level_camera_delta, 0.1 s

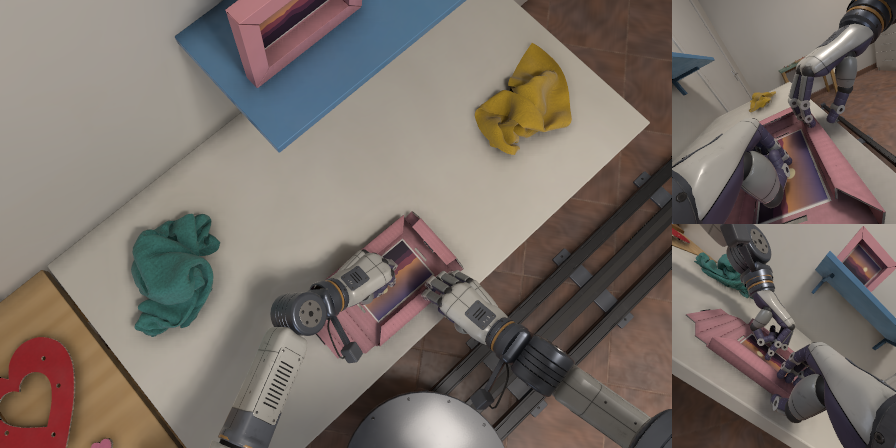R 184 1000 105, -27 92 27, -65 -38 66, 24, tips 15 28 124, 21 66 125, 4 68 126, -13 67 122, -27 69 109. L 99 1023 142, 42 91 5, -67 34 -66, 0, tips 21 -44 80, 17 -50 125, 6 -44 74, -10 -40 66, -23 -39 60. Base. Camera 1816, 0 97 24, 100 0 0

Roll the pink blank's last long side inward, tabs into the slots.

R501506501499500500498t500499500i500500500m500496499r500500500l500500500 L500511502499500501500t500500500i497487502m500500500r500500500l500500501 B500500500
